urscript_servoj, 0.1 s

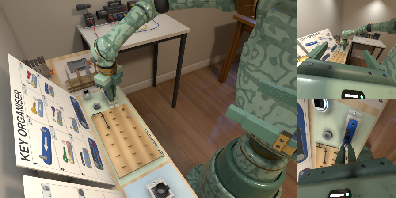R joints 64 66 -79 88 102 -85 -73, 449 -441 47, 0 0 -100, -87 -50 0, 10. L joints 22 28 -20 143 -120 65 -42, 341 17 354, 21 -97 -7, -97 -21 -12, 110. Torso joints 367. Base. Camera 613 134 577, -37 -63 -69, -87 50 1
servoj([1.1112, 1.1588, -1.3741, 1.5313, 1.7839, -1.4799, -1.2800]) # right
rq_move(232) # right
servoj([0.3915, 0.4840, -0.3477, 2.4875, -2.1008, 1.1347, -0.7352]) # left
rq_move(0) # left
set_torso([0.367])
set_base([0.000, 0.000, 0.0000])

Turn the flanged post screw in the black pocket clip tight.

servoj([1.1590, 1.1572, -1.4381, 1.5223, 1.7952, -1.4569, -0.8791]) # right
